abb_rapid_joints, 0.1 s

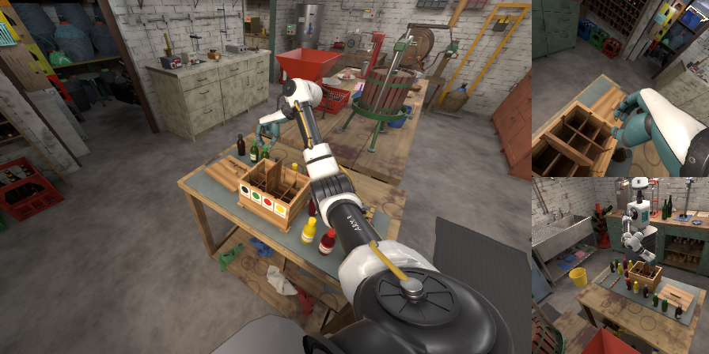R joints 55 36 74 58 -99 -23, 584 -410 269, -3 16 -99, 89 45 5, 18, tips 15 30 124, 24 63 125, 6 63 125, -10 40 66, -21 40 59. Torso joints 355. Base. Head -35 40. Camera 77 -53 663, 60 -43 -67, -57 -82 2
MoveAbsJ [54.8,36.1,74.0,57.7,-98.8,-23.3], vmax, fine, tool0;
g_MoveTo 17.6;
Set_thumb [14.9,30.5,124.3];
Set_index [24.1,63.0,125.0];
Set_middle [6.2,63.1,125.3];
Set_ring [-10.0,40.4,66.2];
Set_little [-21.2,39.5,59.5];
Set_torso [355.5];
Set_base [0.0,0.0,0.0];
Set_head [-34.5,40.5];

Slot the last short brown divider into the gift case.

MoveAbsJ [55.1,40.1,66.7,66.1,-98.9,-21.7], vmax, fine, tool0;
g_MoveTo 17.8;
Set_thumb [15.0,30.3,124.3];
Set_middle [6.2,63.7,125.4];
Set_little [-20.9,39.6,59.2];
Set_base [0.1,-0.1,0.0];
